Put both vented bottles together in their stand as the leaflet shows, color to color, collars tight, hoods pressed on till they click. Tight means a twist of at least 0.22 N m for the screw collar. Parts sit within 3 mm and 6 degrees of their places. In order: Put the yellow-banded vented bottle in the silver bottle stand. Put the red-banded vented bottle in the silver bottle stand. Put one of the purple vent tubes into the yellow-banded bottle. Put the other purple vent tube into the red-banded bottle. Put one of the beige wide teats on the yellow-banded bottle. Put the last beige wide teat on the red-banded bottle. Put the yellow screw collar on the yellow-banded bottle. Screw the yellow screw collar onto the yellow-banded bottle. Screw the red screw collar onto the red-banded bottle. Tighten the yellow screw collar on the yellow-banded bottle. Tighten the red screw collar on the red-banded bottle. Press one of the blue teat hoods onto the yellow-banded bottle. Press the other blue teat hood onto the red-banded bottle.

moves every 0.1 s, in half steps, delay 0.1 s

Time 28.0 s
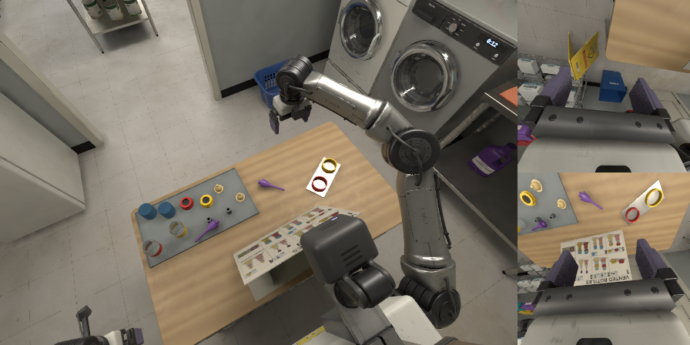C560 R519647377500600500590500544094e583618329 L401692227500600500590500544094e422649148

hold
R500496500 L500496500
R500488500e500488500 L500488500e500488500
R500474500e500474500 L500474500e500472500
R500462500e500462500 L500462500e500462500
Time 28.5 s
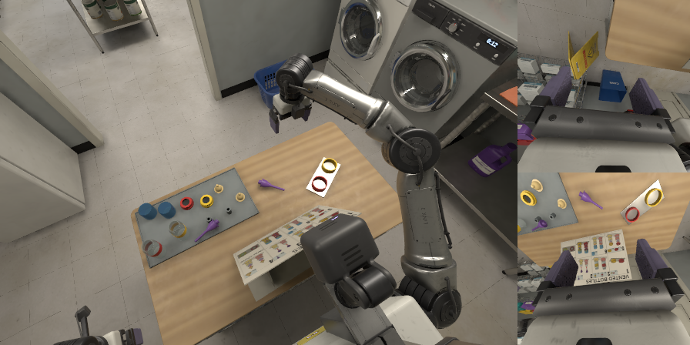C560 R519646377500600500590500544094e583617329 L401690227500600500590500544094e422648148

R500452500e498458499 L500452500e500460500
R500448500e498456499 L500450500e500458500
R500450500e498456499 L500452500e500456500
R500456500e498458500 L500456500e500458500
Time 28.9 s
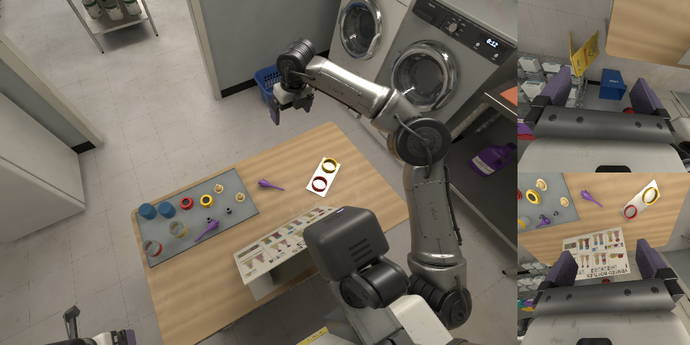C560 R519635377500600500590500544094e583609329 L401681227500600500590500544094e422640148

R500462500e500458500 L500460500e500458500
R500462500e500458500 L498460500e500458500
R500458500e500460500 L500458500e500460500
R500460500e500460500 L500460500e500460500
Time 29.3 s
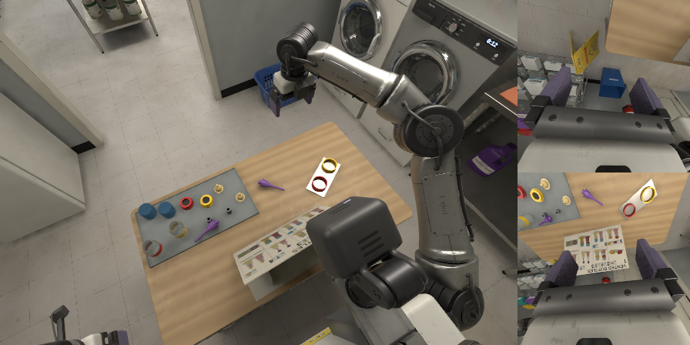C560 R519626377500600500590500544094e583598329 L401670227500600500590500544094e422629149

R500460500e500460500 L500460500e500460500
R500460500e500460500 L500460500e500460500
R500460500e500460500 L500460500e500460500
R500464500e500460502 L500464500e500460500
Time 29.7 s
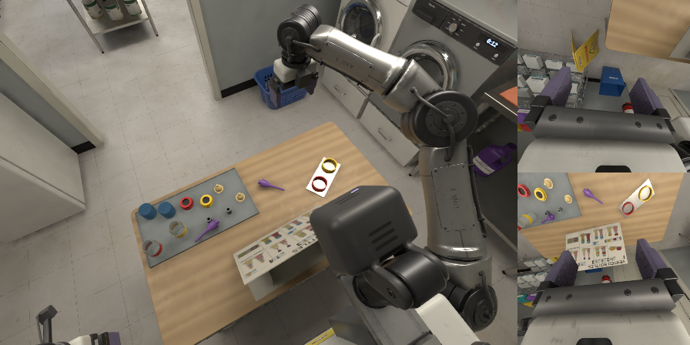C560 R519617377500600500590500544094e582589329 L401662227500600500590500544094e422620149

R500460500e500458502 L500460500e500460500
R500458500e500458502 L500458500e500458500
R500460500e500458502 L500460500e500456500
R500470500e505460503 L500470500e500456500
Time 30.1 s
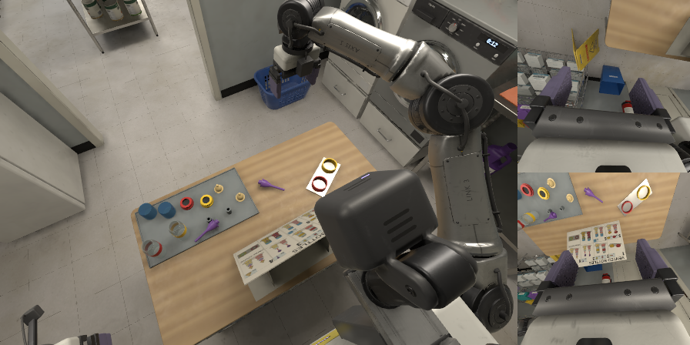C560 R519609377500600500590500544094e583581329 L401654227500600500590500544094e422611149

R500482500e505472503 L500482500e500470500
hold
hold
hold
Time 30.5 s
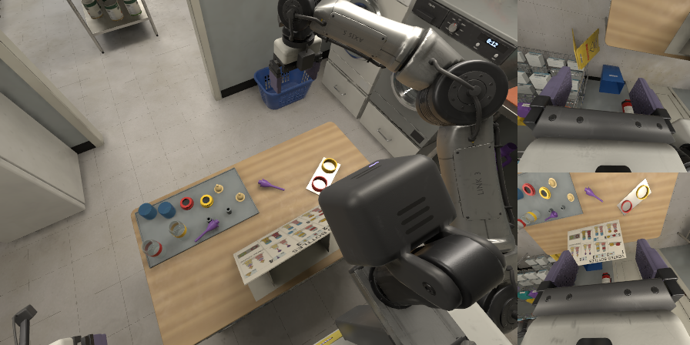C560 R519607377500600500590500544094e583577330 L401652227500600500590500544094e422608148

hold
R500498500
B500500498
B500498490
B500494477
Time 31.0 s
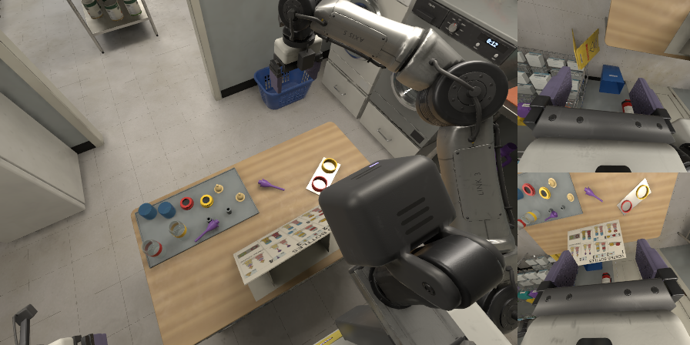C560 R521607377500600500590500543094e585577329 L401651229500600500590500544094e421608150

B500490462
B501488449
B501486439
B501483431
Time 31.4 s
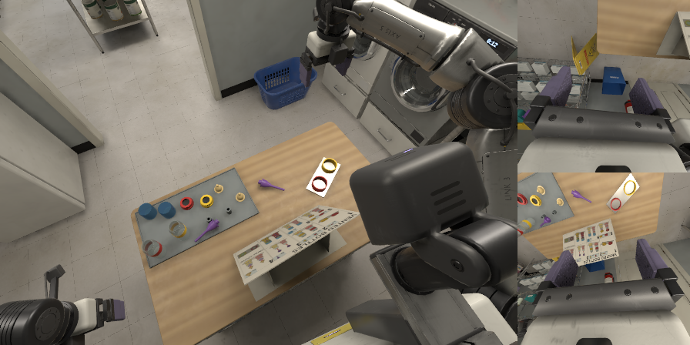C560 R547606383500600500595500531094e604577326 L408651252500600500595500531094e417608171

B503482426
B505481422
B505482422
B505483426
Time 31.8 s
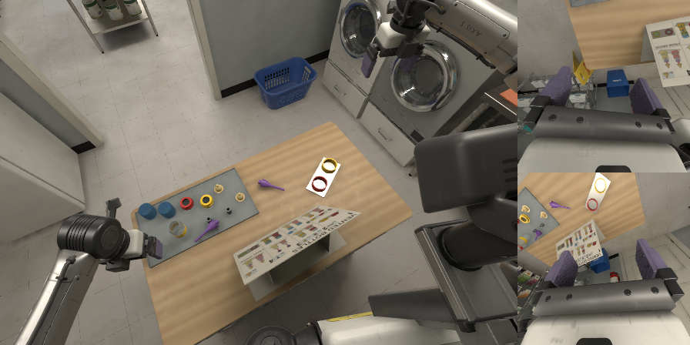C560 R590606384500600500600500509094e633577316 L425651288500600500600500509094e416608206

B506485432
B506487441
B506490451
B505493463
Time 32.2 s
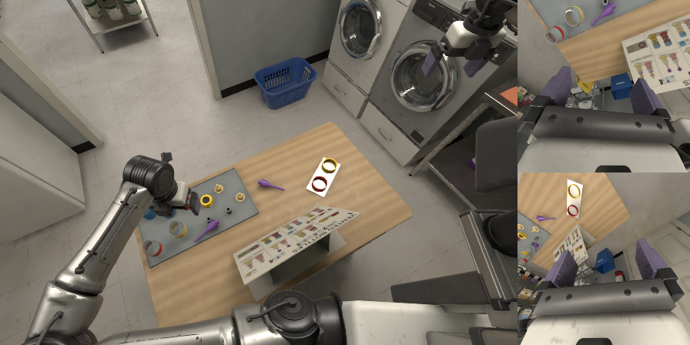C560 R623606380500600500600500491094e653577305 L444652314500600500600500491094e421608236

B502495477
hold
hold
hold
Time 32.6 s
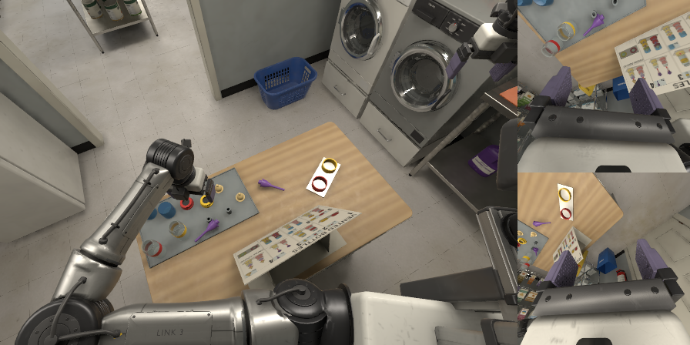C560 R630607378500600500599500487094e657577302 L449651319500600500599500487094e422608242

hold
hold
hold
hold
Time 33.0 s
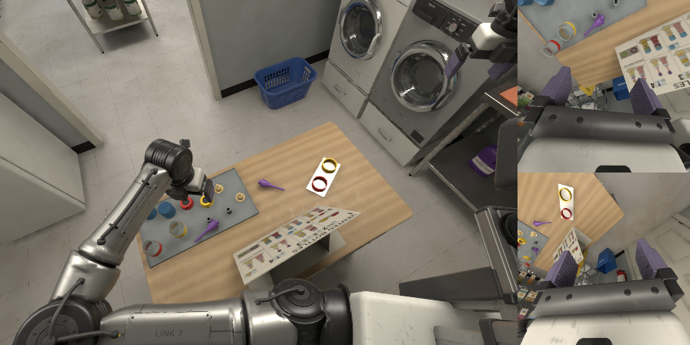C560 R630606378500600500599500487094e657577302 L448651319500600500599500487094e422608242

L498502500500500500483
L487518499500498500500
L475536498500494500500
L462556497500488500500
L452570497500486500500
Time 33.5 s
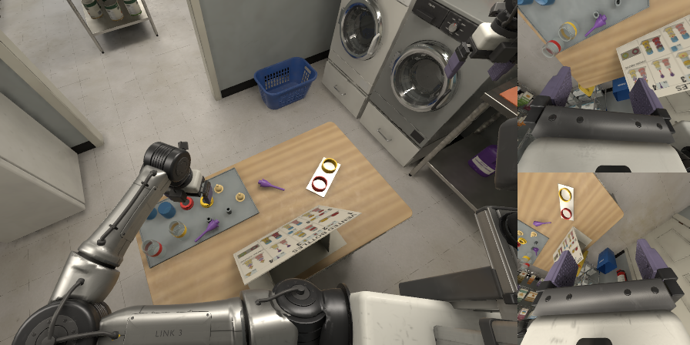C560 R630606378500600500599500487094e657577302 L445656319500600500599500490085e423607240

L444580497500484500500
L442584498500482500500
L442586498500480500500
L441584496500480502500
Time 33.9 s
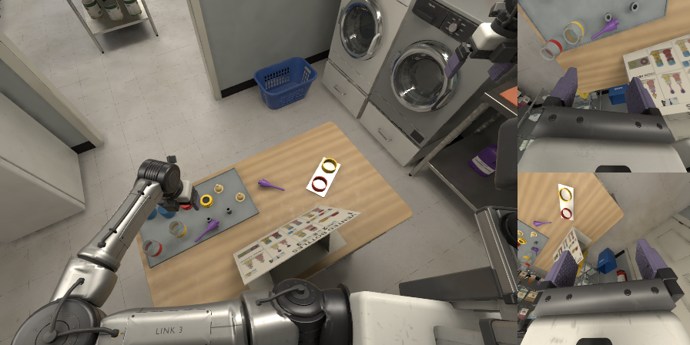C560 R630606378500600500599500487094e657577302 L435671319501600500600499501077e423607240

L441584496500480502500
L444584497500480500500
L444586499500480500500
L446584497500482502500
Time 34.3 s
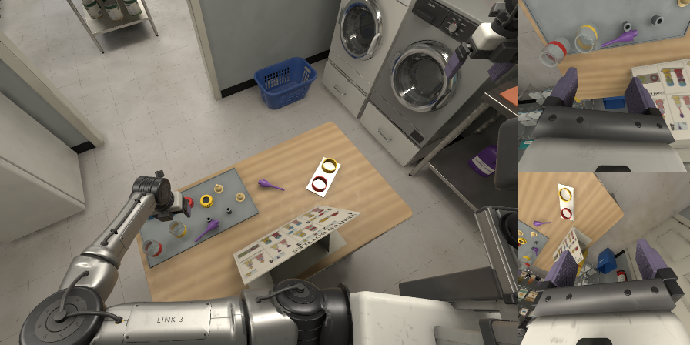C560 R630606378500600500599500487094e657577302 L421691318501600500599499517077e421612245

L456578496500486502500
L469566499502488500500
L484550500500492500500
L494536499500496500500
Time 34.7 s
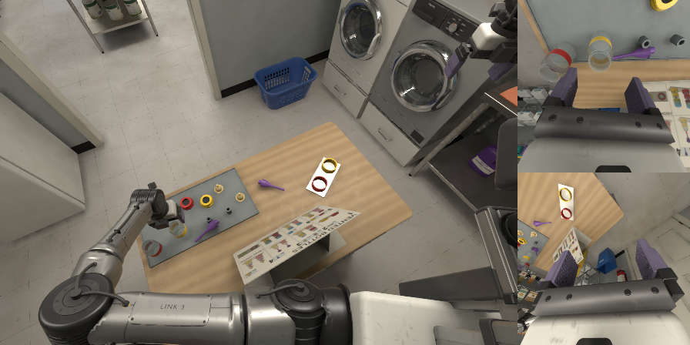C560 R630606378500600500599500487094e657577302 L413707317501600500596499527077e420617249

L498522500
L500516500
L500510500
L500508500
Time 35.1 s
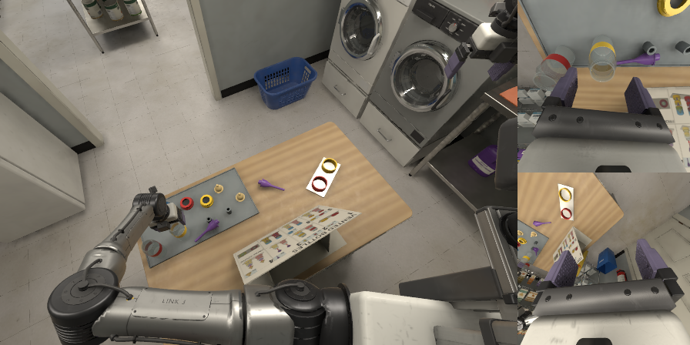C560 R630606378500600500599500487094e657577302 L412712317500600500596500528077e420619251

hold
hold
hold
L498524500
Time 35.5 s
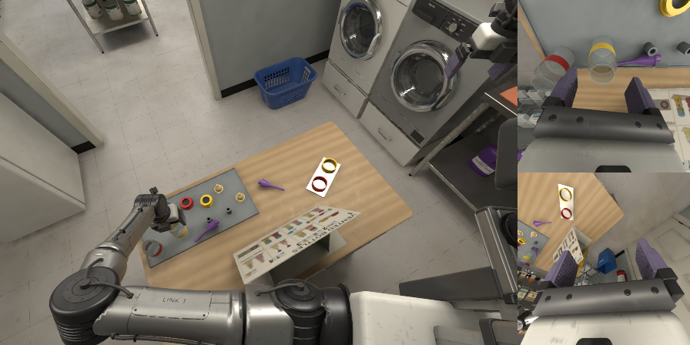C560 R630606378500600500599500487094e657577302 L412712317500600500596500528077e420619251

L496550499
L498566499
L500564500
L500554500
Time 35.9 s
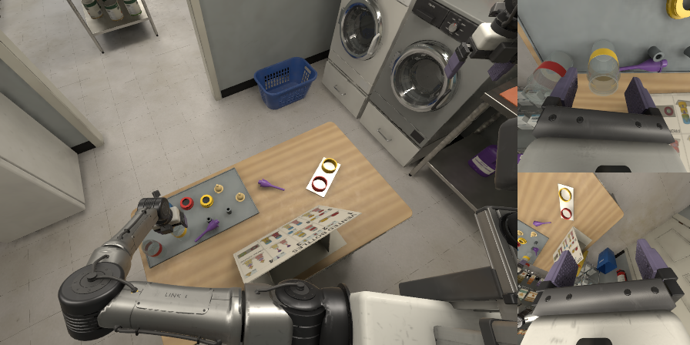C560 R630606378500600500599500487094e657577302 L412721317500600500596500528077e420623254

L500542500
L500522500
L500508500
hold
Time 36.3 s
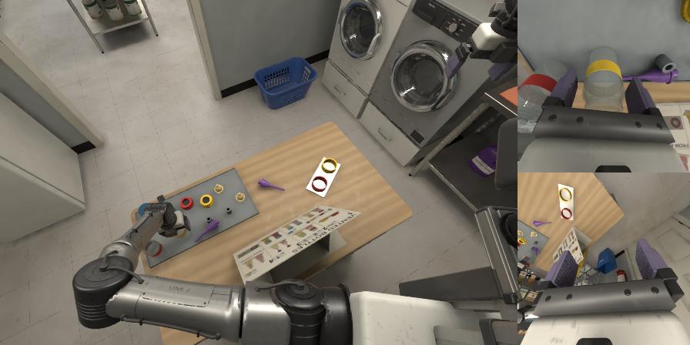C560 R630606378500600500599500487094e657577302 L412730317500600500596500528077e420628258

L500500500500498502460
L500500500500500502460
L500500500500500500460
L500500500500500500460
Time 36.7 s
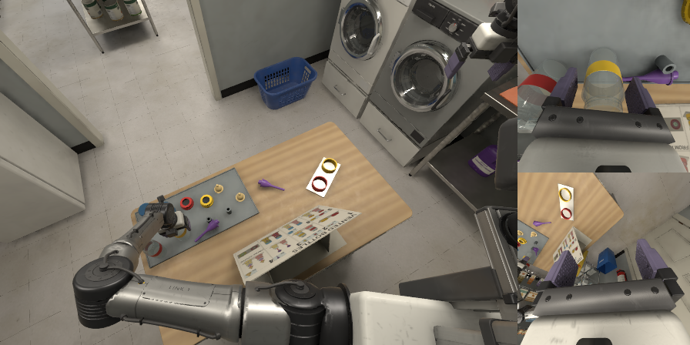C560 R630606378500600500599500487094e657577302 L412730317500600500596500528074e420628258

L500500500500500500460
L500500500500500500460
L500500500500500500490
L500500500500500500490
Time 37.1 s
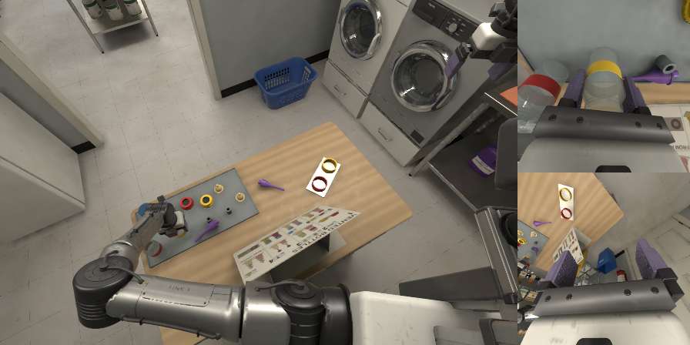C560 R630606378500600500599500487094e657577302 L412730317500600500596500528055e420628258

L500500500500500500490
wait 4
L500478500
L504456501
L519434510500502500500
L540430521500504500500
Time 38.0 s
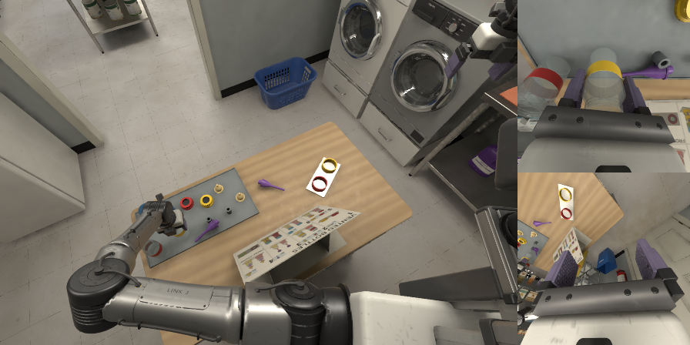C560 R630607378500600500599500487094e657577302 L413722318500600500596500528055e420624255

L568444535500504500500
L588466542500504500500
L600484546500506498500
L600492548500506498500
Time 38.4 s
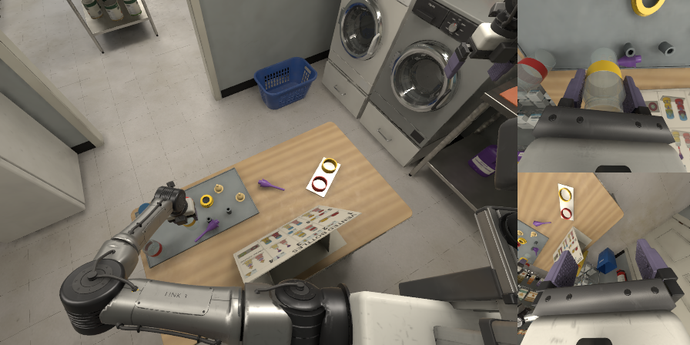C560 R630606378500600500599500487094e657577302 L430713326499600500597500524055e420625257

L600496548500506500500
L600498548500506500500
L600498548500506500500
L600498548500506500500
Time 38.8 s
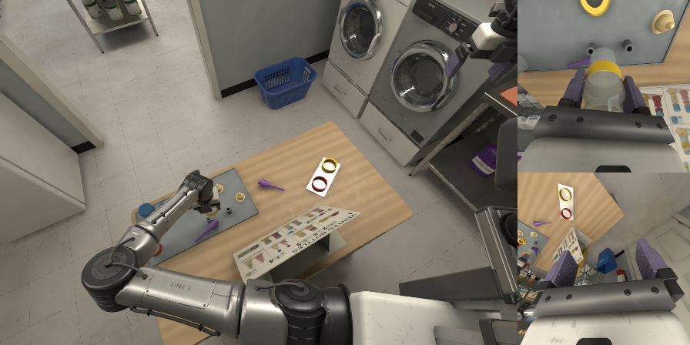C560 R630606378500600500599500487094e657577302 L451713336499600500598501520055e421636266

L600498548500506500500
L602500547500506498500e527554568
L600498548501506498500
L598496548502508500500
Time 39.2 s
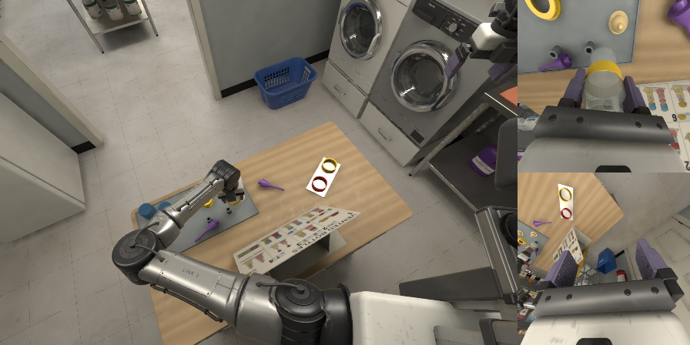C560 R630606378500600500599500487094e657577302 L470713344500600500599500516055e425645277

L600500548500508500500
L600500548500506500500
L600498548500506500500
L600496546500508500500
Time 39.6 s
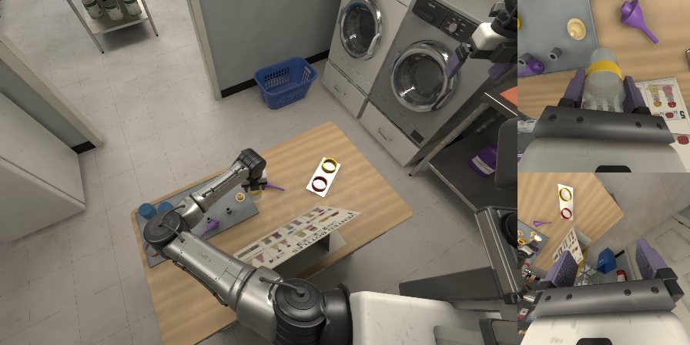C560 R630606378500600500599500487094e657577302 L493712356500600500599500511055e438658296

L600498546500508500500
L600498548502506500500
L600498548502506500500
L600498548500506500500e582514567
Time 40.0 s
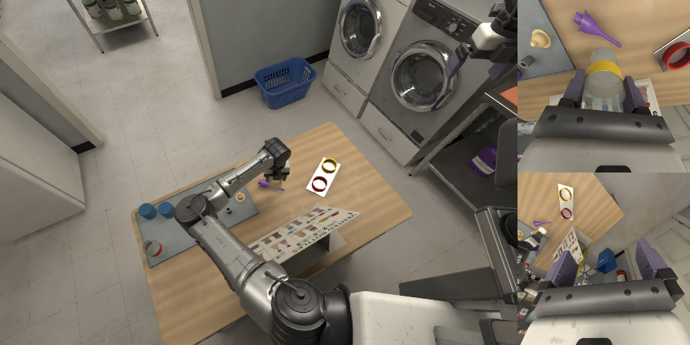C560 R630606378500600500599500487094e657577302 L512712364500600500600500507055e449664308

L600498546500506500500
L600496548500506500500
L600498546500506500500
L600498548502506500500
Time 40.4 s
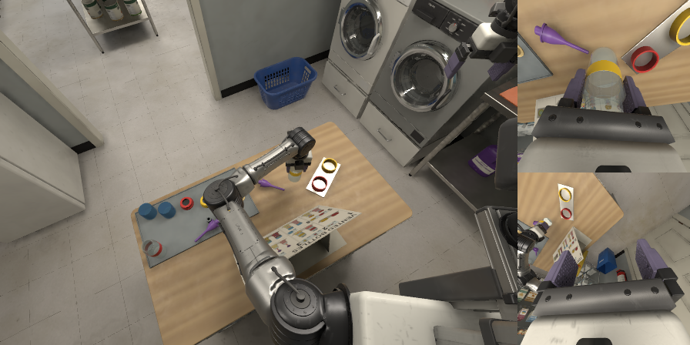C560 R630606378500600500599500487094e657577302 L533712374500600499600500502055e468667321

L600496548502506500500
L600498546502506500500
L600498548502506500500
L598500548502506500500
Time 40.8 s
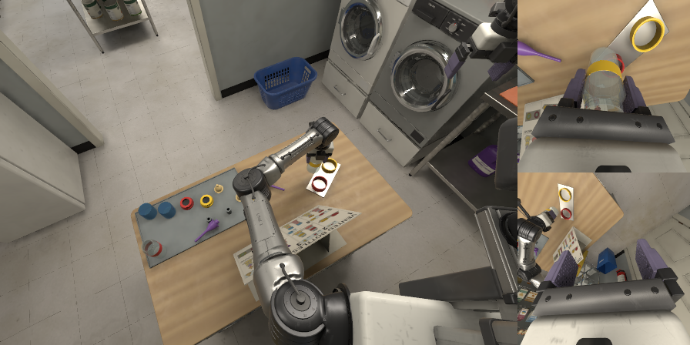C560 R630606378500600500599500487094e657577302 L554711384500600500600500498055e489667330

L593504543500506500500
L581512538
L554524526502502500500
L526528514502502500500
